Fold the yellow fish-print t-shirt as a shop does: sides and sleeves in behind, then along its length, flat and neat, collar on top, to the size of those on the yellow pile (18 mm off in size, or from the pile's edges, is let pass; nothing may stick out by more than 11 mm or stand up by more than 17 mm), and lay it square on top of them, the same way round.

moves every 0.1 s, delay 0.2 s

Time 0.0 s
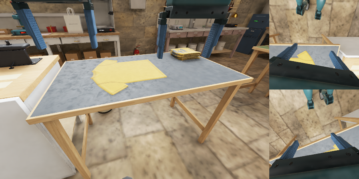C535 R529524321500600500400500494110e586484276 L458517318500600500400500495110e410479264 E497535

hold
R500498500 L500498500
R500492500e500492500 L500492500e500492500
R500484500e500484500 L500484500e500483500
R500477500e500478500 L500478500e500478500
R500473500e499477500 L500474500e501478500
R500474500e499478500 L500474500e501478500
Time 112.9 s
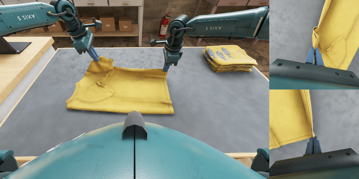C552 R537597357500600507505493600002e589522305 L452583363524597508503508400005e393526299 E500552

R499499484508500500500 L499499480503503501500
R499501482510500499500 L499501479504503501500
R499502481511500500500 L499501480505503501500e487495486
R500502484510500500500 L499503482505503502500
R500503487509500500500 L499504483504503502500
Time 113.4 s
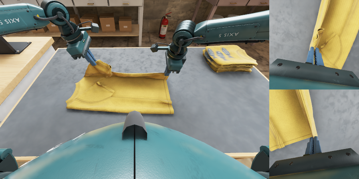C552 R537596348500598521505479598002e596518300 L451582353523596513497514401005e386525293 E500552

R500505490508500500500 L499507484503502502500
R500506492507500500500 L499510486503502501500
R500507493507500500500 L500513487503502502500
R499508493507500500500 L499515487503503502500
R500509493507500500500 L499515487503503502500
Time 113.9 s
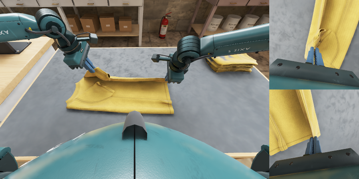C552 R537598342500593536505464593002e600518297 L450586344521596519492521403005e381524287 E500552

R500508494506500500500e499503501 L500515488504502501500
R500506495506500500500 L500514488504502502500
R500505495506500500500 L499512488503502502490
R500505495505500500500 L499511488503502501500
R500504495504500500500 L500511489503501501500
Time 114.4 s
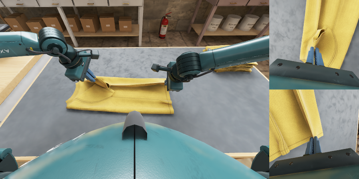C552 R537602339500588547505453588002e601520297 L450593338518595524487527405005e378527284 E500552

R500503496504500500500 L500510489504501501500
R500503496504500500500 L500509490503502501500
R500503497503500500500 L499509491503502501500
R499503497503500500500 L499508492503501501500
R500502498 L500507493503501501500
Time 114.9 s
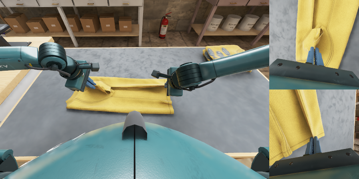C552 R537604337500584554505446584002e602523297 L450599332517594529484532407004e376530282 E500552

R500502498502500500500 L500505494502501501500
L500504495
R500501499502500500500 L500504496501500500500
L500504497502501500500
R500501499 L500503497
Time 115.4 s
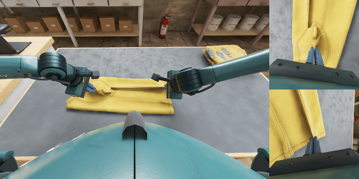C552 R537605336500582557505444582002e602524297 L450602329516593533483535408004e375531280 E500552

hold
hold
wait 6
L500500499
R500500499 L499500498501500501500
R500501498 L499500496
